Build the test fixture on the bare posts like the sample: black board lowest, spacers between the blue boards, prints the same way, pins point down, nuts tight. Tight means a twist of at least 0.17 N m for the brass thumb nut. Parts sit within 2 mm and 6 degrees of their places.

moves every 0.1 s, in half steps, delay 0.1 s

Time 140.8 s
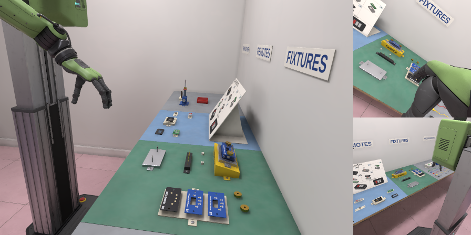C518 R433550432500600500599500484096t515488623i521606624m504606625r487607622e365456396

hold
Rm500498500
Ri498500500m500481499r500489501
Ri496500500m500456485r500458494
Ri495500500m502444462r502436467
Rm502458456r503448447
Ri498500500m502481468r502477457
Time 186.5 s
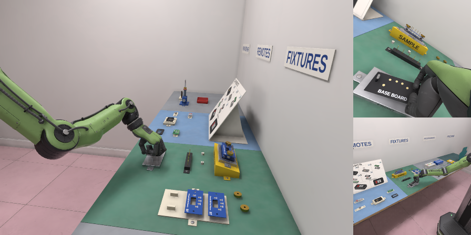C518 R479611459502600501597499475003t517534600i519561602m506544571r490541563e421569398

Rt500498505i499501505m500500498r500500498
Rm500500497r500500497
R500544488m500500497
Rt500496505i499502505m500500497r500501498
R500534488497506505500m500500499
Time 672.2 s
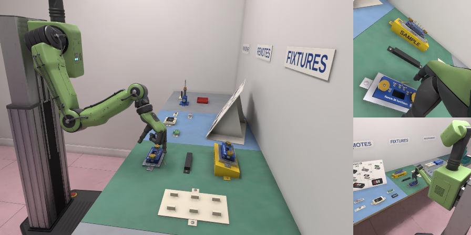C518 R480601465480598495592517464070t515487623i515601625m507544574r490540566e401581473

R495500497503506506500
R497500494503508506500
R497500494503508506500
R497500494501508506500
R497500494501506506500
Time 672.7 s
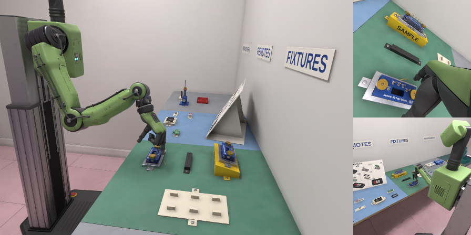C518 R479601464475597499588523458070t515487623i515601625m507544574r490540566e403580473

hold
hold
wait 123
R504514499502504502500
R508530499504506501500
R510536498504508501500
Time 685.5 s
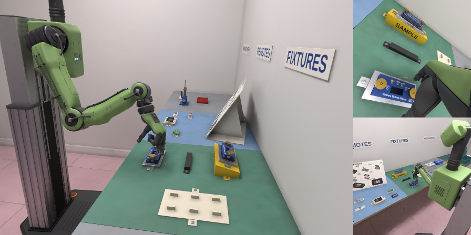C518 R479603463472596501586525456070t515487623i515601625m507544574r490540566e403579473

R508532499
R504524499502504500500
R500518500
R498514500500500500500
R500512500500498500500
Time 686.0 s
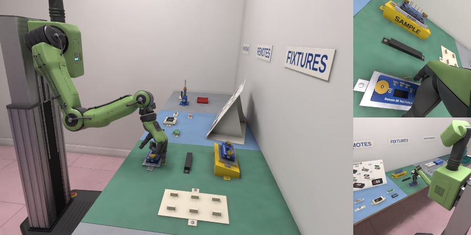C518 R480610463472596504584526453070t515487623i515601625m507544574r490540566e403580473

R500508500
hold
hold
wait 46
R500502502
R500502502500498500500
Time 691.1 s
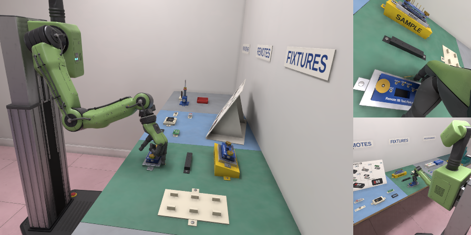C518 R480611463472596503585526454070t515487623i515601625m507544574r490540566e402580474

R500502502
hold
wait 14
R500502500
hold
hold
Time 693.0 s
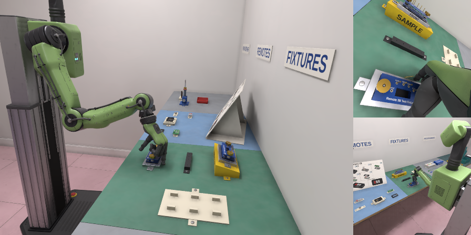C518 R480612463472596503585526455070t515487623i515601625m507544574r490540566e402580474

R500500500
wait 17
R500502500
hold
hold
hold
Ri501506498
hold
Ri501507498
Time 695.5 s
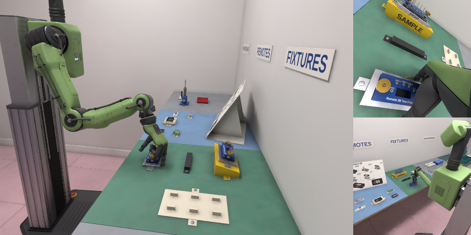C518 R480612463472596503585526455071t515487623i515603625m507544574r490540566e402580474

Ri500506498
hold
Ri500501500
R500500502i500498501
R501500504500498500500i500497501
R501500506500496500500
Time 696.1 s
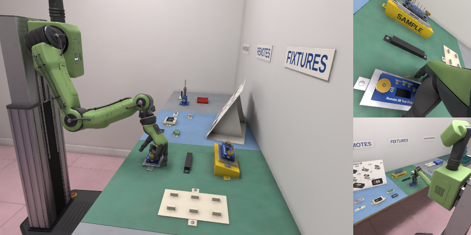C518 R480612463472596503585526455073t515487623i516608623m507544574r490540566e402580474

R501500506500496500500i500497501
R503500506500496500500
R505500505500496500500
R507500505
R509500503500498500500
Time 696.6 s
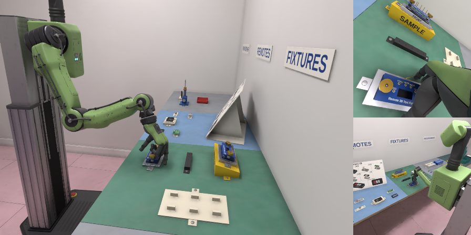C518 R481612464472596502587526458072t515487623i515605624m507544574r490540566e403580475

R509500503500496500500
R509502503i500501500
hold
hold
R502500500
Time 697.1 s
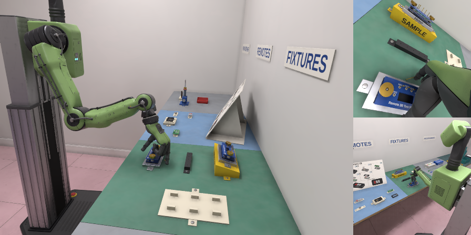C518 R483612465472596502588526459072t515487623i515605624m507544574r490540566e404580475

Ri500502499
hold
hold
hold
Ri500500501
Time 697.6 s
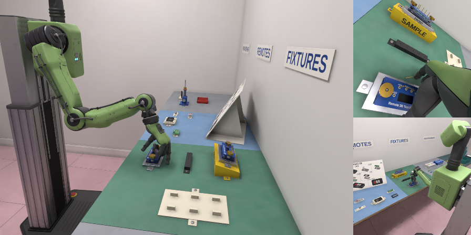C518 R483612465472596502588526459073t515487623i515606623m507544574r490540566e404580475

hold
hold
hold
R495500505500498500500
R491500508
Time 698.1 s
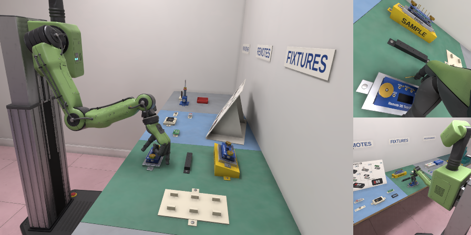C518 R483612465472596502588526459072t515487623i515605624m507544574r490540566e404580475

R490500510500496502500
R494500509500496502500
R497500509500496500500
R499502508500496500500
R503502508500496500500
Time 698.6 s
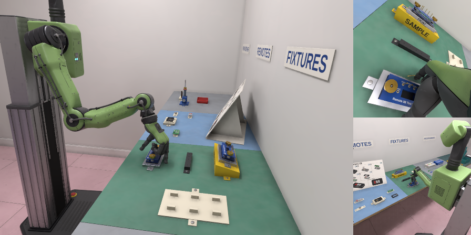C518 R481612466472596501589526462072t515487623i515605624m507544574r490540566e403580476

R507500505500496500500
R511500504500496500500
R513500502500496500500
R511500502500496500500m499500501
R511502502500496500500
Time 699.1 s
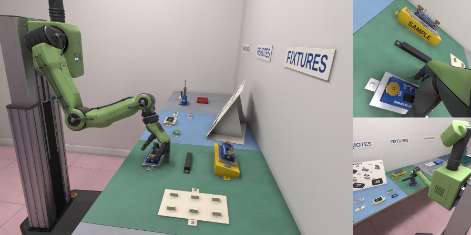C518 R483612467472596500590526465072t515487623i515604624m507544574r490540566e404580477

R511500504500496500500
R511500504500496500500
Ri501503499
Ri501502499
R500500500
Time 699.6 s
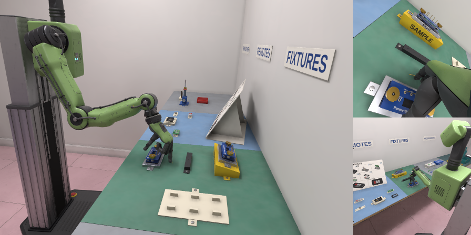C518 R485612468472596499591526468072t515487623i515604624m506544575r490540566e406579478

Ri500502499
hold
Ri500505498
Ri500505498
R502500502i500506498
R506502501500498500500
R511502502
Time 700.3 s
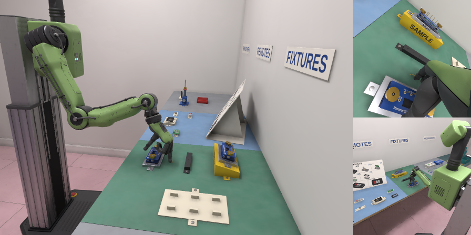C518 R486612468472596499591526468072t515487623i515605624m506544575r490540566e406579478

R511500502500496502500i500503499
R511500502i500502499
R509502503500498500500
R505502503500498500500i501500500
Ri501500500
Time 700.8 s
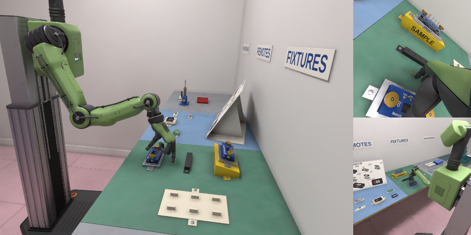C518 R488612468472596498592526470073t515487623i514607623m506544575r490540566e408578478

hold
Ri501499501
hold
hold
Ri502498501
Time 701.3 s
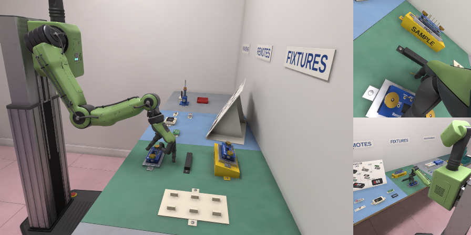C518 R488612468472596498592526471073t515487623i515607623m506544575r490540566e408578478

R500500502t500504501i501494502
R500490502t500512502i501487503
R500476502500502500500i500486502
R506460501t500512499i500485496
R510452498500502498500t500510494i500489491
R513462496499504496500t500510490i501487483
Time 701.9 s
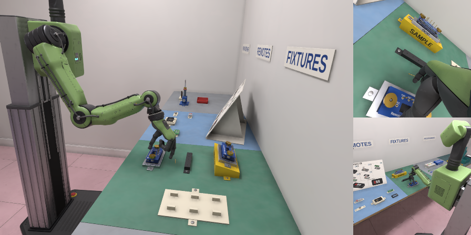C518 R488608469472596498592526470052t515500625i515591625m506544575r490540566e409577478

R513478496499504494500t501512484i501489486
R513490496501504494500t501511487i501490492
R511496494499502492500t501512492i501490498
R511500494499502492500t500510497i501488500
R509502494499504492500t501512499i501489500
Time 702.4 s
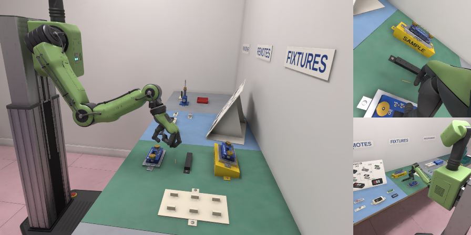C518 R492602467478597499592521467022t517520607i517571608m506544575r490540566e411576477

R509502494501504494500i501495499
R509502494499502494500i501496499
R511502496499502492500t500503500i500499500
R511502496501502492500t499498498i500494498m500500499r500500499
R509502494501504494500t500499499i500499500m501500500r500500501
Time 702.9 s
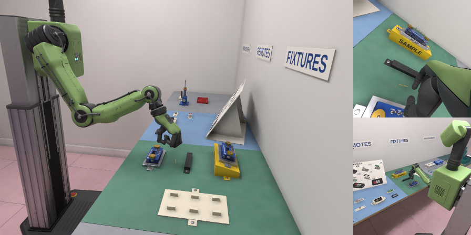C518 R495603466484599499592515465007t518531607i518562608m506544574r490540566e411576476

R509502494501504494500t500501499i500497499r499500500
R509502494499502492500t501509497i501493497m500500498r500500498
R509502494499502492500t500501500i500500501m499500500r500500499
R509502494501502492500t500500501i499503501r500500501
R510502496501502494500m500500502
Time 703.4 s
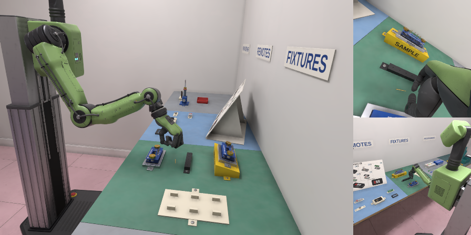C518 R498603465490599499592509463002t518534605i519558607m506543573r490540565e410576476

R510502496501502494500r500500501
R511500494501502492500
R511502494501502492500
R509502494501502494500
R510502496501502494500
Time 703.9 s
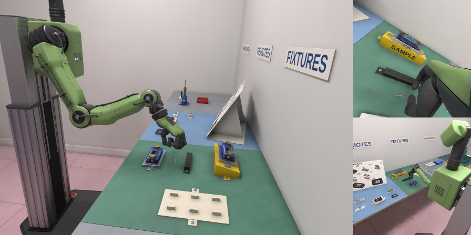C518 R501604463496600500592504461005t517532606i518561608m506543575r490540566e409577475

R510502496501502494500
hold
R502500498500500498500
hold
hold
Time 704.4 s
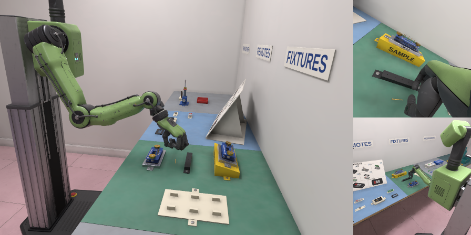C518 R502604463499600500592501460005t517532606i518561608m506543575r490540566e409577475

R503524504500498500500
R505548507500494500500t500503499i500498499m500500499r500500499
R506562509500494500500t500501500i500500501r501500500
R506554509500494498500t500503499i500498499r500500499
R501544506t501505498i501495498m500500497r500500497
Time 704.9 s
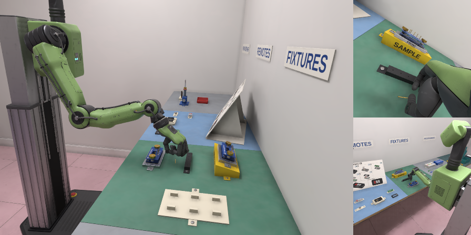C518 R503615464500600500593500463003t518534606i518561608m506543574r490540566e408578477

R500532502t500500501i500499500m500500501r499500500
R500516500500500500500t500498501i500501501r500500501
Rm500500502
hold
hold
R500502500
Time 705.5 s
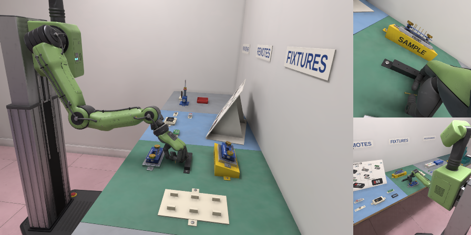C518 R503619464500600500593500464003t518533606i518560608m506543574r490540566e407578477

R502506500500498500500
hold
R500504500
Ri500501500
hold
Ri499502500
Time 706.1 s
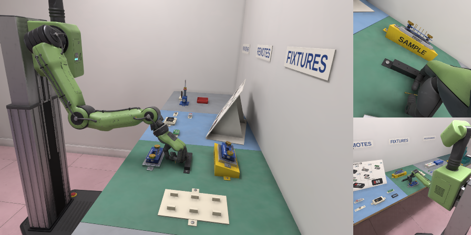C518 R503620464500600500594500465003t518533606i518560607m506543574r490540566e407578477

Ri499502501
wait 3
Ri499502501
hold
hold
Rt500505500i501496500
Ri501495500
Ri501495500
Ri500495500
Ri500495500
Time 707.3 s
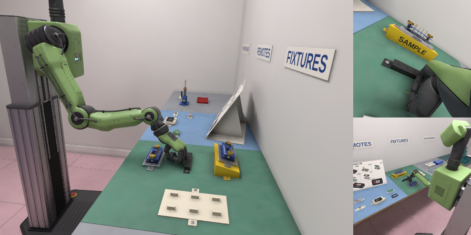C518 R504620464500600500593500465000t518538606i519556608m506543574r490540566e407578477

R498502500500500500500t500501500
Rt500503500
Rt500504500
R500504500t500499500
Rt500501498i501497498m500500498r500500499
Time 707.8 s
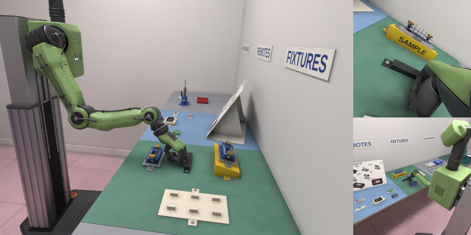C518 R504620464500600500593500465000t518540607i519553608m506543574r490540566e407578477

Rm500500497r500500497
Rt500502499m500500497
Rm500500497r500500497
Rr500501498
Rm500501498r500501498
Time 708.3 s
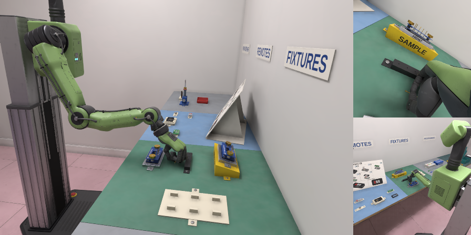C518 R504620464500600500593500464000t517539606i520552607m506543570r490540562e407578477

R498498500
R498492500
R500482500m500500499
R502470500500502502500
R502462500
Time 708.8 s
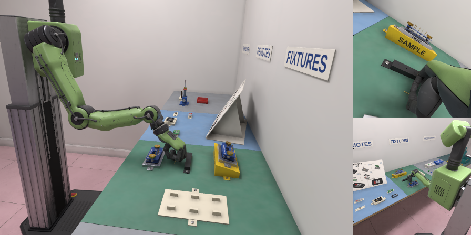C518 R503617464500600500593500464000t517540606i520552607m506544568r490541561e407578477

R500460500500502500500
R500462500
R500464500500502500500
R500472500
hold
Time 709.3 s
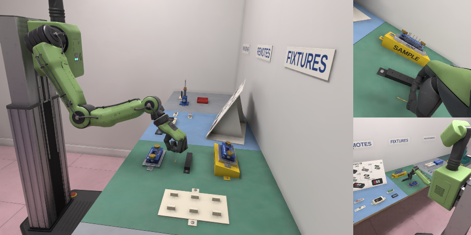C518 R503608464500600500593500463000t517540606i520552607m507544568r490541561e409577476

hold
hold
hold
R500516502m500500501
R500532502500498500500t500498500i499503500m500500503r500499502
R498542502500498500500t500495501i499507501m500500505r500499504
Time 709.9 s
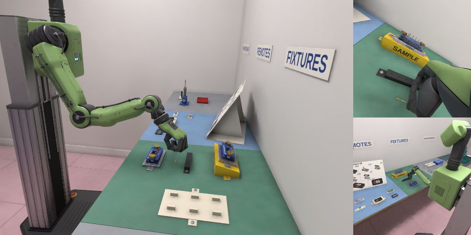C518 R503610464499600500593501463000t517539606i519552607m507544569r490541561e409577477

R498540502t500494501i499508501m500500502r500499505
R498538502500498498500t500496500m500500502
R498532502t500498500m500500502
R500524500
R500516500500500500500
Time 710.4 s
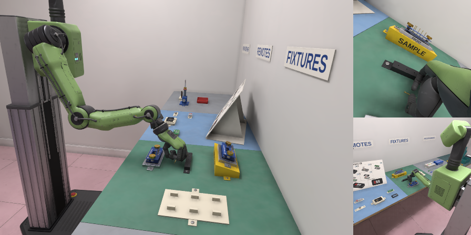C518 R503619465500600500593500464003t517534606i519560608m507544574r490540566e407579477

hold
hold
Ri499500500
hold
hold
R500504500
Ri500501500
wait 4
R500504500
hold
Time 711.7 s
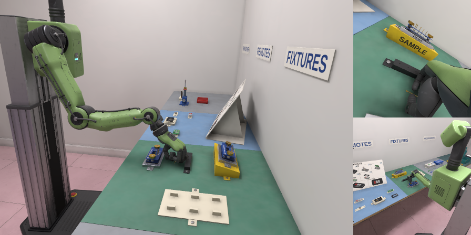C518 R503620465501600500593499465003t517534606i518560607m507544574r490540566e407579477

hold
Ri499501501
hold
hold
R500506500
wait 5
R498504500498498500500i499501502
R498502500498498498500
R498502500498498498500
R498502500500498498500
R496500501498498498500
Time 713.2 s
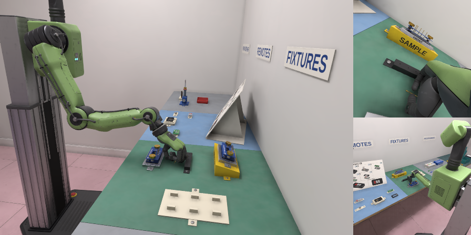C518 R503620465502600499594497466003t517534606i518561609m507544574r490540566e405579477

R496500501497498496500
hold
R498504500i500499499
hold
R498506500500500500500
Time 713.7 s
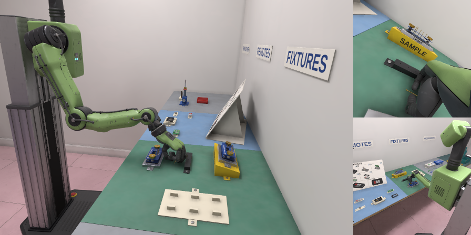C518 R503620465504600498594496467003t517534606i518561608m507544574r490540566e404580477

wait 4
R500504500i500499500
hold
hold
Rt500504500i501495500
hold
Ri500495500
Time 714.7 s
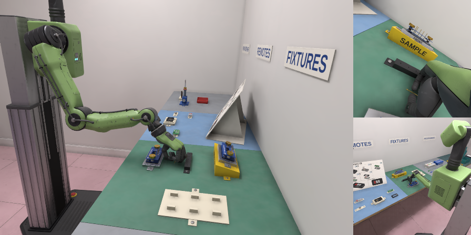C518 R503620465504600498594495467000t517536606i519557608m507544574r490540566e404580477

Ri500495500
hold
Rt500502500i500496500
Rt500503500
Rt500503500
